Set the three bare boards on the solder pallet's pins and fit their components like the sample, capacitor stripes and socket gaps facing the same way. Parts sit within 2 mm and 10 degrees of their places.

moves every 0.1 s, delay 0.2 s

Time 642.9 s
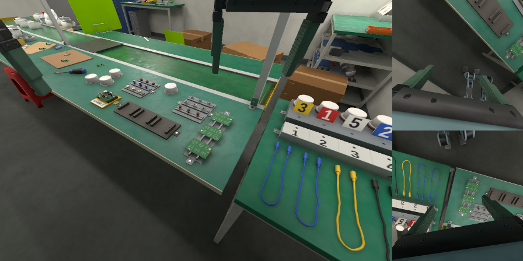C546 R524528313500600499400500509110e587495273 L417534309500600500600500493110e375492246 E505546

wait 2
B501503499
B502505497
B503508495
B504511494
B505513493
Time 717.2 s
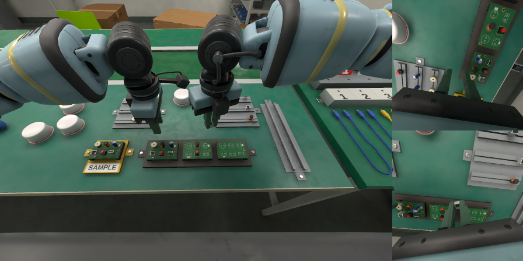C555 R509585312501600500585500552011e583521294 L470585317500600500502500400028e399540288 E500554

R477504474499448501500 L474502516
R478505475499450501500 L474502517
R481506479500460501500 L474504517
R485508483500472500500 L474507516
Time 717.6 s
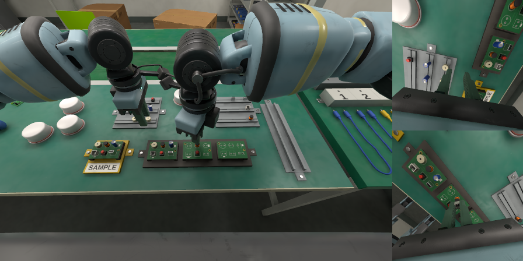C555 R499586302500600499526501597011e576524296 L459586324500600500502500400028e393541284 E500554

R492512491500485500500 L478513513
R498515497 L483518510
R500511500 L491513506
L497505502
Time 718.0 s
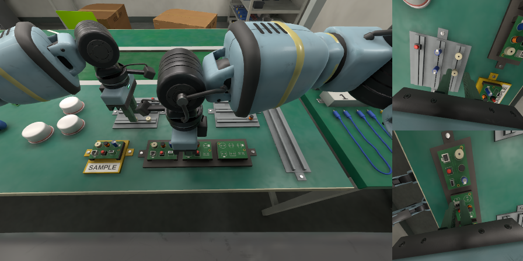C555 R495591297500600499499501600011e572527297 L449591329500600500502500400028e389543282 E500554

R500500500
hold
hold
R501501500 L500502500
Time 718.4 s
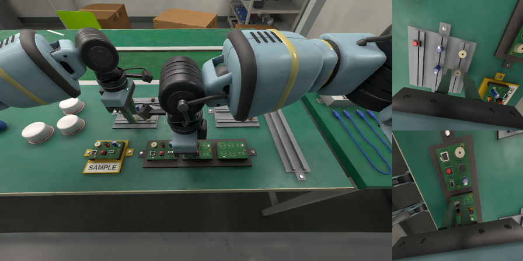C555 R495592297500600499499501600011e572528297 L449592330500600500502500400028e388544281 E500554

R501502500 L500504500
R500503500 L500505500
R500503500 L500504500
R500504499 L500504500
R500504499 L500503500
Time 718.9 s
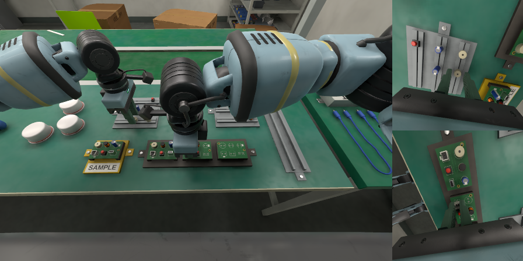C555 R496592297500600499499501600011e572528297 L449594330500600500502500400028e388545281 E500554

R500503500
hold
hold
R500501500500500500504 L500500500500500500485
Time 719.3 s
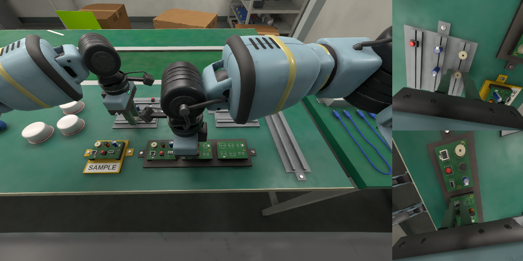C555 R496594297500600499499501600011e572529297 L449595330500600500502500400028e388545281 E500554

hold
hold
hold
R500493500 L500495500e499493500
R500483501e502486498 L500487500500500500497
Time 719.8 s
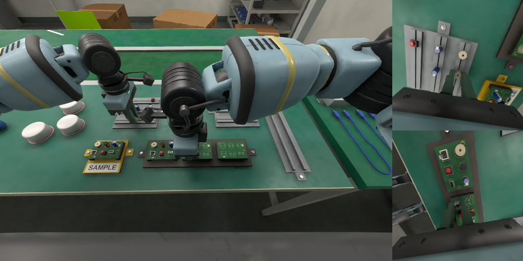C555 R496594297500600499499501600015e572529297 L449595330500600500502500400016e388545281 E500554

R504481506e503488498 L506479497
R510488514e509494498 L515475492
R518496526500500500503 L526479486
R526496538 L537486480
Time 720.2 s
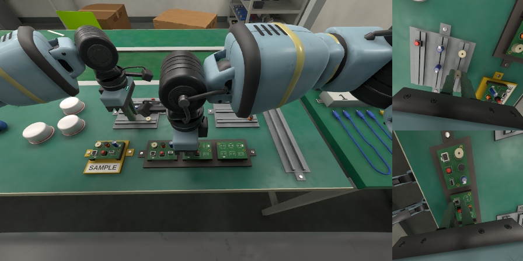C555 R497588298500600499499501600015e574525297 L450589329500600500502500400016e390541282 E500554

R531498544 L542496476
R532498546 L543499476
R532498546 L543500475
R532499546 L543501475
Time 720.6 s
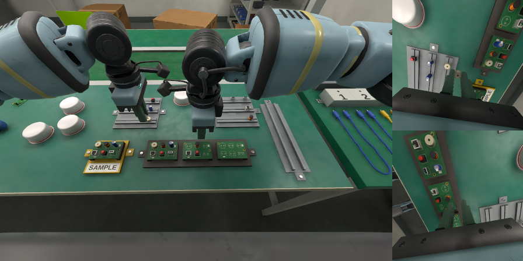C555 R508587315500600499499501600018e583527295 L466584320500600500502500400016e398540288 E500554

R532500546 L543502476
R532501546 L543505476e534499513
R531503546e500501500 L538507479
R531505546 L528507484
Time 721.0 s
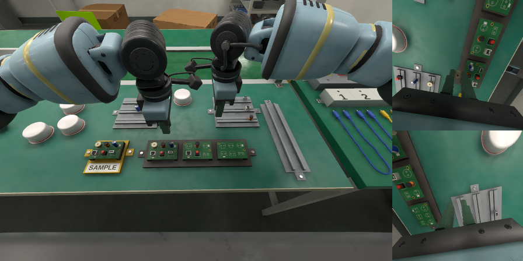C555 R522587335500600499499501600018e587529294 L484584310500600500502500400016e412540294 E500554

R526508540 L516509491
R519515528 L507513496
R511514517 L502511499
L500506500
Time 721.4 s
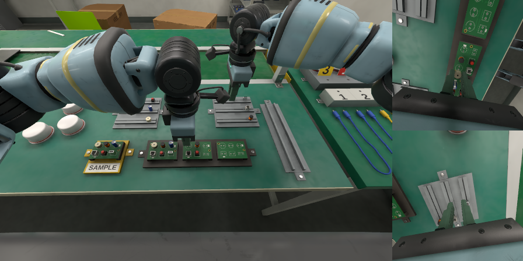C555 R534590353500600499499501600018e585532295 L495588304500600500502500400016e418542295 E500554

R500501501
hold
R500500500500500500500
R500501500 L500501500
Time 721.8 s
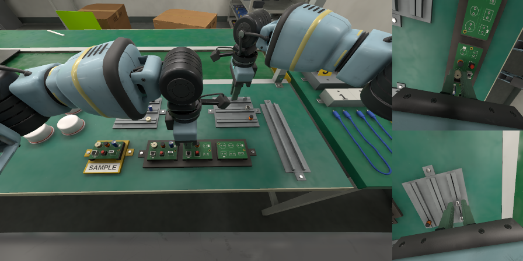C555 R536593355500600499499501600018e584533296 L495590304500600500502500400016e418543295 E500554

R500504500 L500502500
R500506500 L500503499
R500507500 L500504500
R500506500 L500504500
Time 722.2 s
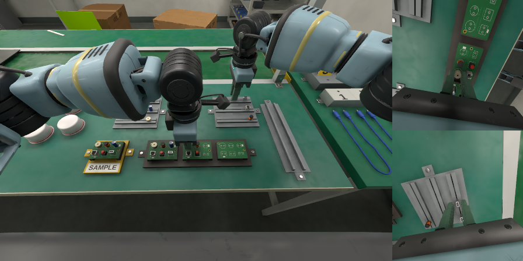C555 R536594355500600499499501600018e584533296 L495591304500600500502500400016e418543295 E500554

R500505500 L500504500
R500503500 L500504500
hold
hold
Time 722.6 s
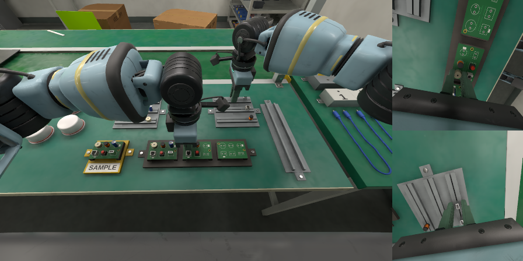C555 R536596355500600499499501600018e584534296 L495593304500600500502500400016e418544295 E500554

hold
R500500500500500500488 L500500499500500500503
hold
hold
hold
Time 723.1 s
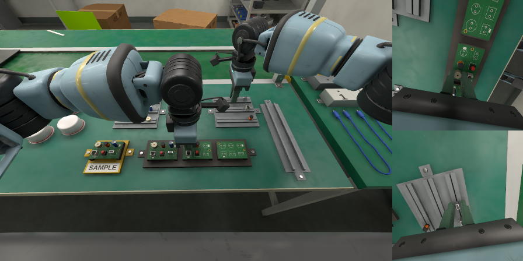C555 R536596355500600499499501600006e584535296 L495593304500600500502500400019e418544295 E500554

R500495500 L499494500
R500487500500500500497 L500484500
R497478495 L496480504500493500500
R493474485 L489487510500480500500
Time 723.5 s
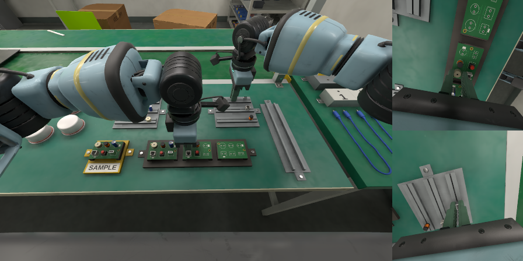C555 R536594355500600499499501600006e584533295 L495590304500600500502500400019e418543295 E500554

R488477475500500500506 L481494515500467500505
R484487467 L477497519499456500500e481497495
R482496463 L475498521499449500500e480497494
R482499461 L474498522500447500500e480498493
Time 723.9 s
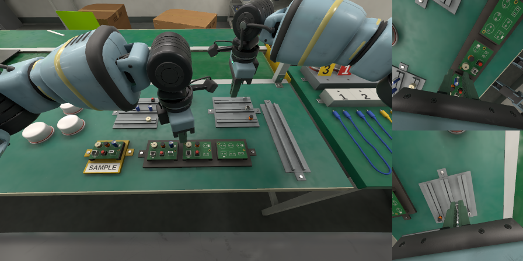C555 R531585346500600500499500600006e588528294 L488586309500600500545500411024e413541294 E500554

R482498462 L474498522500448500500e482499493
R482499462 L474499522500448500500e485499494
R482500463 L474500521500448500500e486500494
R482501463 L474500521500448500500e486499494
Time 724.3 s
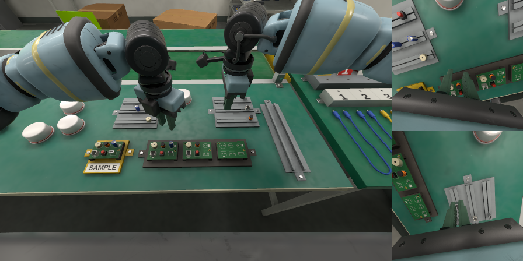C555 R523584329500600500499500600006e591526293 L477585319500600500595500469024e405540291 E500554

R482502462 L474500521500448500500e487499494
R482502462 L474500522500448500500e490500495
R482502463 L474501522500448500500e489500494
R482505462 L473502521500448500500
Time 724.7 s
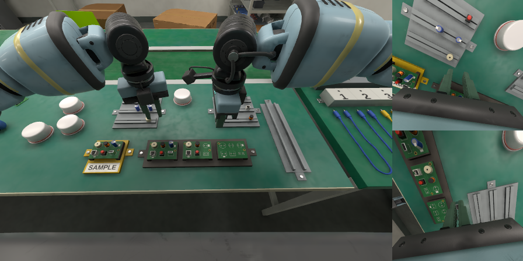C555 R516585313500600499499501600006e590525293 L466585328501600500590500545024e399540288 E500554

R483507466 L474503521500447500500
R487507474e488499503 L474504521500447500500
R492510484499500500500e492499502 L476508520500454500500
R497514494e495506502 L480510516500466500500
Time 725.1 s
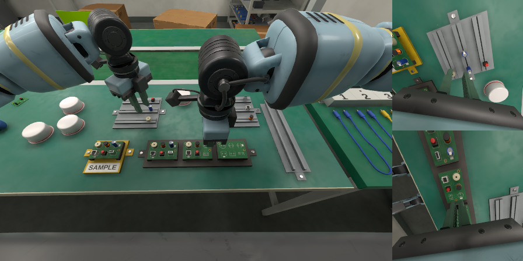C555 R509587299500600499499501600006e585525294 L454586337501600500532500595024e396541287 E500554

R500514498e499507501 L487509510500479500500
R500507500e499505501 L495504505
Re500501500 Le500498501
L500502499500500501500
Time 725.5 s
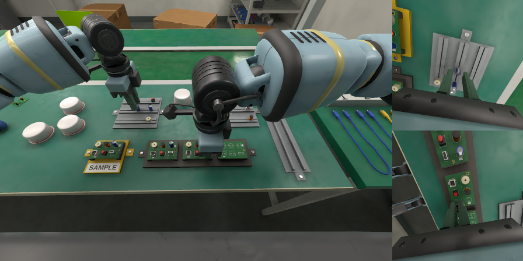C555 R508592297500600499499501600006e584527295 L448589342501600500497500600024e395542286 E500554

hold
hold
hold
R500501500 L501503500
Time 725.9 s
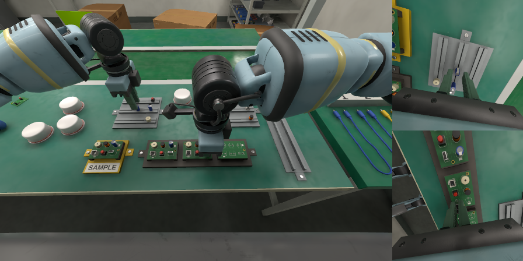C555 R508592297500600499499501600006e584527295 L448589342500600500497500600024e395541286 E500554

R500501500 L501507500
R500502500 L500509500
R500503501 L500509500
R500504500 L500507500
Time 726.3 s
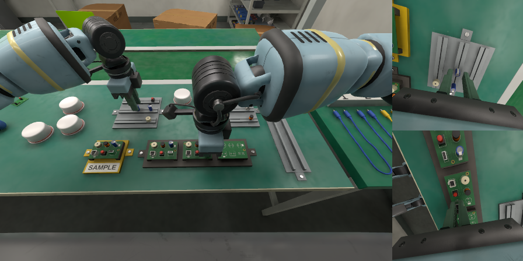C555 R508592297500600499499501600006e584527295 L449592342500600500497500600024e395543286 E500554

R500505500 L500506500
hold
hold
hold
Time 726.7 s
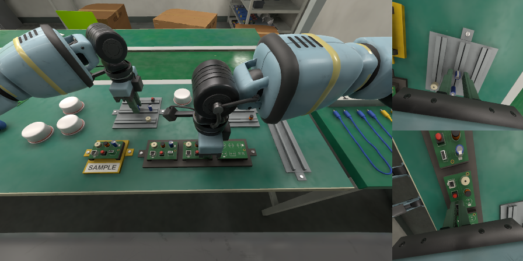C555 R508594297500600499499501600006e584528295 L449594342500600500497500600024e395544286 E500554

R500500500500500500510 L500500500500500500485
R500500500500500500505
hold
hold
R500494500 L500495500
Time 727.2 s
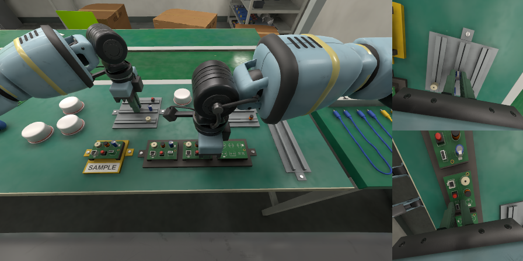C555 R508594297500600499499501600011e584528295 L448594342500600500497500600011e395544286 E500554

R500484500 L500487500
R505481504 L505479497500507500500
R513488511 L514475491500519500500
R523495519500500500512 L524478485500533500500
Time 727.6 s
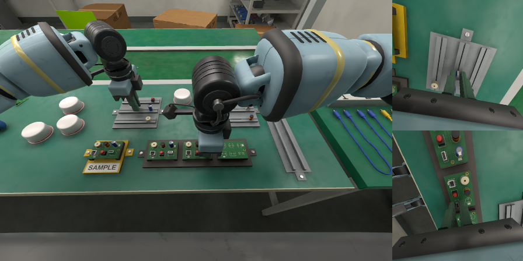C555 R508591297500600499499501600011e584526295 L448592342500600500497500600011e395543286 E500554

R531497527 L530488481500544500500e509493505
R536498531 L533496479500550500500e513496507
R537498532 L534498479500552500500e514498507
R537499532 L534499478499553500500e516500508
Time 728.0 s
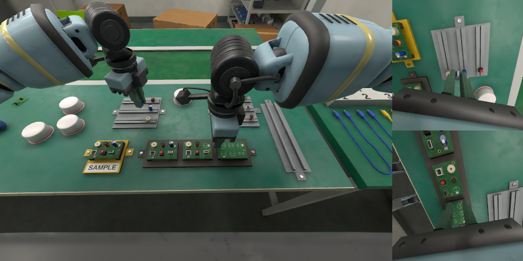C555 R517587305500600499499501600023e593526292 L457584336500600500541500591012e398539287 E500554

R537500532 L533499479500552500500e517500508
R537503531 L533500479500552500500e518500508
R536505532 L533500479500552500500e520499508
R532509528 L533500478500552500500
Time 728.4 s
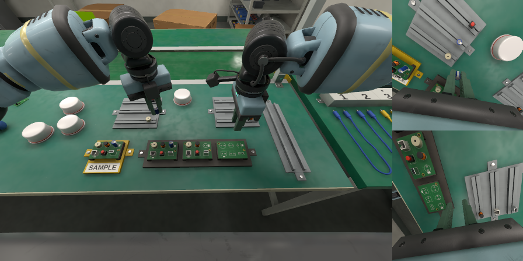C555 R535587320500600499499501600023e605528287 L474583326500600500596500527011e406539292 E500554

R524513521 L533500479500552500500
R514513512 L533502479500552500500
R506507505 L534502479500552500500e526499507
R501501501 L534502478500553500500e526498506
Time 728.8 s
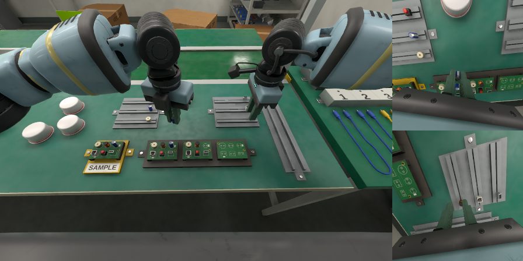C555 R546591330500600499499501600023e608530285 L486583318500600500592500460011e413539294 E500554

L533504478500553500500e527500505
L530506481500546500500
L524507485500534500500
L515508491500521500500
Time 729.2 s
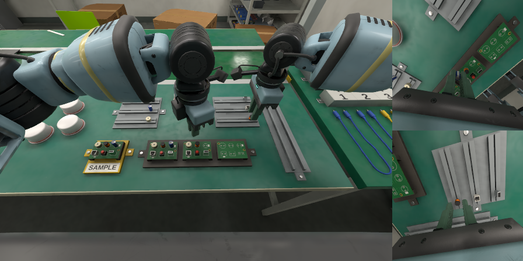C555 R548592332500600499499501600023e609531285 L502585307500600500528500404011e428540297 E500554

L506511496
L501510499500502499500
hold
hold
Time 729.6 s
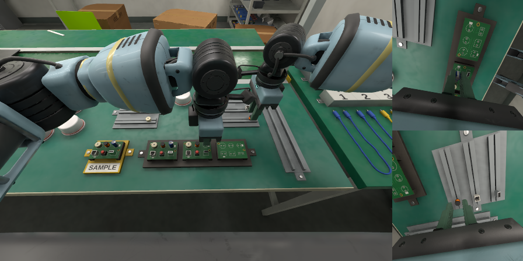C555 R548593331500600499499501600023e609531285 L508589304500600500502500400011e431542297 E500554

hold
R500503500 L500503501
R500505500 L499506501
R500507500 L499506500
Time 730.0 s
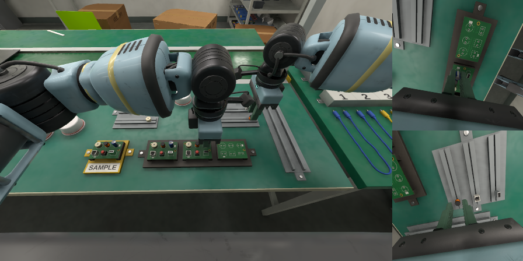C555 R548593332500600499499501600023e609531285 L508590304500600500502500400011e431543297 E500554

R500507500 L500503500
R500506500 L500504500
R500504500 L500505500500500501500
hold
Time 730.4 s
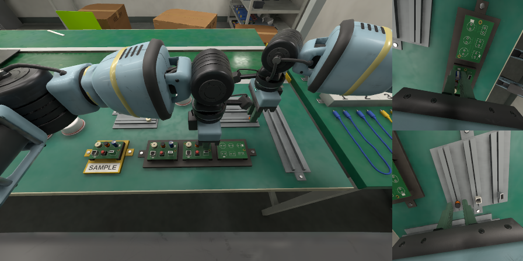C555 R548595331500600499499501600023e609532285 L508591304500600500502500400011e431544297 E500554

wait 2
L500500499
L500496499
R500500500 L500495500
L500498500
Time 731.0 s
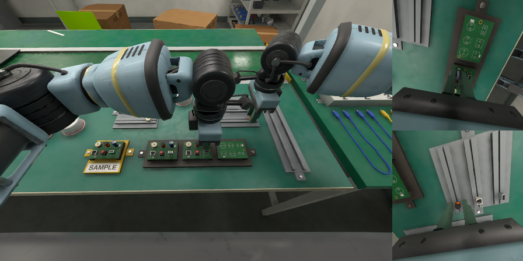C555 R548596331500600499499501600023e609533285 L508591304499600500502500400011e431543297 E500554

L500501500
L500503500
L500503500
L500503500
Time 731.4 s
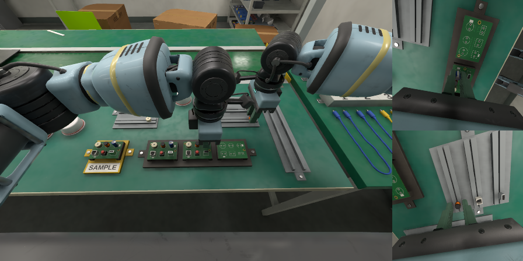C555 R548596331500600499499501600023e609533285 L508591304500600500502500400011e431543297 E500554

L500504500
L500504500
L500503500
hold
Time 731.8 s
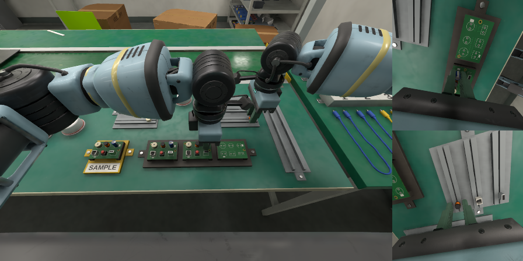C555 R548596331500600499499501600023e609533285 L508592304500600500502500400011e431544297 E500554

hold
R500500500500500500486 L500500500500500500504
hold
hold
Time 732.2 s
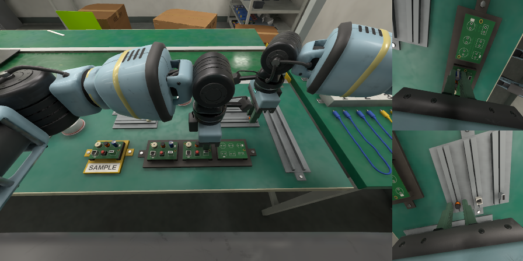C555 R548596331500600499499501600023e609533285 L508593304500600500502500400011e431544297 E500554

hold
R500499500 L500498500
R500492500500500500497 L500490500
R499483499 L499481501
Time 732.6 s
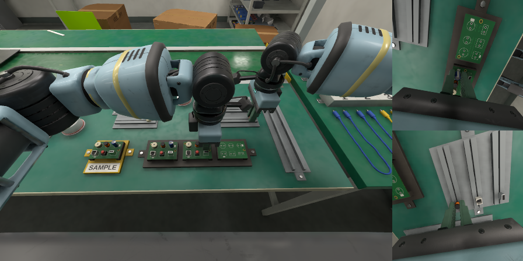C555 R548596331500600499499501600011e609533285 L508593304500600500502500400015e431544297 E500554

R494476493 L492483508
R489475486e499484499 L483491518500500500508e485492499
R485483481 L473497528e476495497
R483493478 L466497535e474497496
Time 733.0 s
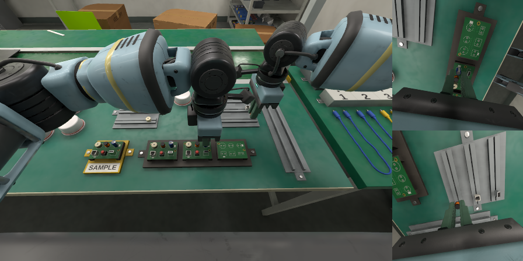C555 R546588329500600499499501600011e608528285 L505586306500600500502500400015e428541297 E500554

R482499476 L463497539e474498495
R481500476 L462498540e477498495
R481500476 L462499540e480498495
R481501476 L462500539
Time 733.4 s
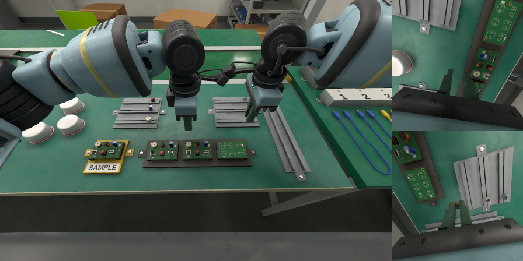C555 R539585320500600499499501600011e607526285 L491585321500600499502499400023e418539295 E500554

R482503476 L463501539
R483506476 L463502540
R485512480 L463505539501499500500
R488516485 L464507538
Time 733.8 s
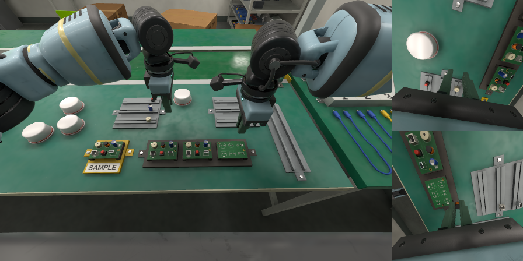C555 R532585311500600499499501600011e605525286 L477585336500600499502499400023e413539294 E500554

R493513492 L471512529
R498508497 L482515520
L492511510
hold
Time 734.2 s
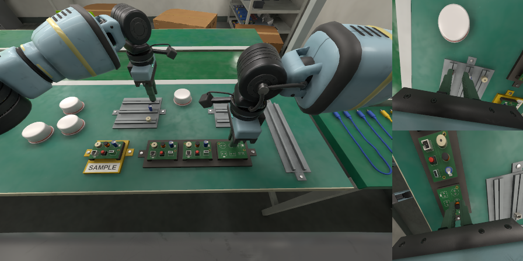C555 R527591304500600499499501600011e602528288 L461589352500600499503499400023e412541293 E500554

hold
hold
R500501501 L500503500
R500502500 L500505500
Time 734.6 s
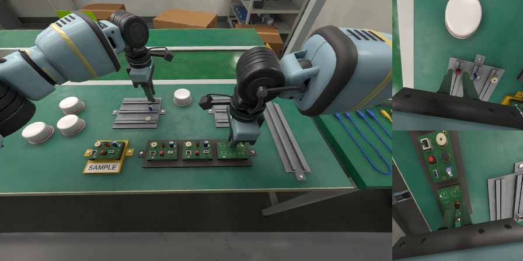C555 R527592304500600499499501600011e602528289 L460591354500600500503500400023e412542294 E500554

R500503500 L500507500
R500503500 L500506500e500500500
R500504500 L500506500e500499500
R500504500 L500504500
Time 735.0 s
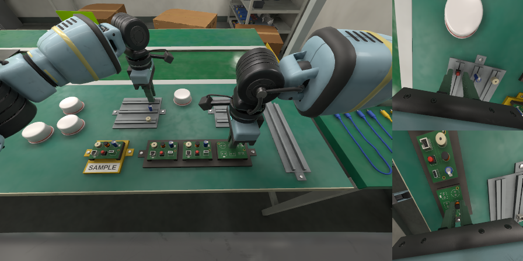C555 R527593304500600499499501600011e602529289 L460593354500600500503500400023e412543293 E500554

hold
hold
hold
R500500500500500500504 L500500500500500500485
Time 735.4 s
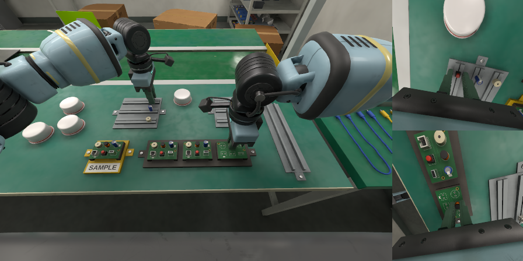C555 R527594304500600499499501600011e602529289 L460595354500600500503500400023e412543293 E500554

hold
hold
hold
hold
hold
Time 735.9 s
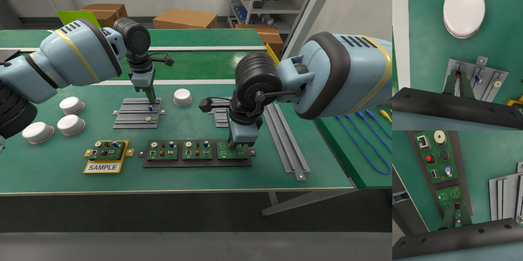C555 R527594304500600499499501600015e602529289 L460595354500600500503500400011e411543293 E500554

R500494500 L500495500
R500484500 L500487500
R503482505 L505479496
R508489515 L513475488
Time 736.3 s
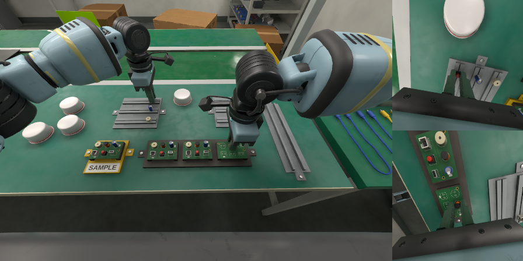C555 R527591304500600499499501600015e602528288 L460593354500600500503500400011e412542293 E500554

R514495528500500500508 L524479480
R521497539 L533488473
R524498545e505500497 L538496468e508498503
R525499546e501500499 L539499467e510498503
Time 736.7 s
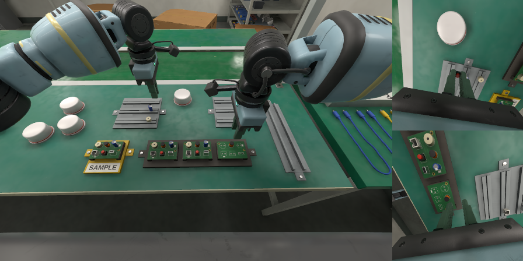C555 R532587315500600499499501600023e604528287 L469584346500600500503500400011e413539294 E500554

R524501546e498502501 L539498467e514499504
R524505546 L539499467e516500504
R521510540 L539500467
R516516530 L539500467
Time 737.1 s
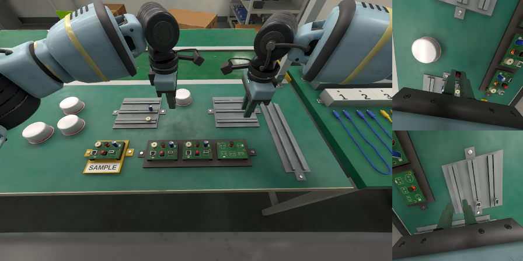C555 R542588332500600498499502600023e604528287 L484583334500600501503501400011e416538295 E500554

R509516518 L539500467
R503509507 L539500467
R500502501 L538501467
L538502467e530499502
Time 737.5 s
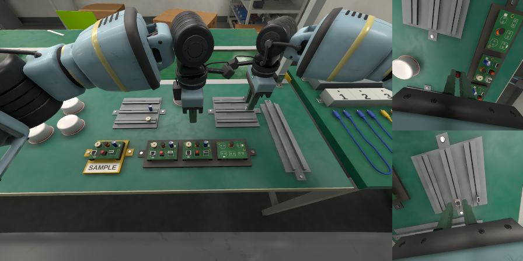C555 R548593343500600499499501600023e601532289 L501583320500600501503501400011e426539297 E500554

L539503467e533498501
L540504467e535500499
L534505471
L525506479
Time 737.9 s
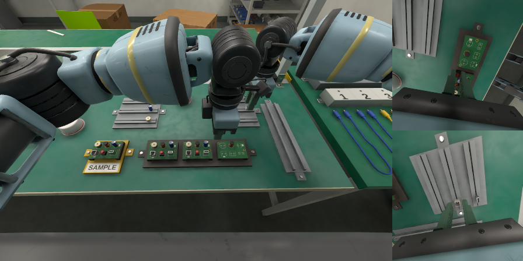C555 R548593343500600499499501600023e601532289 L519585303500600500503500400011e443539298 E500554

L514508488
L505509495
L501508499
hold
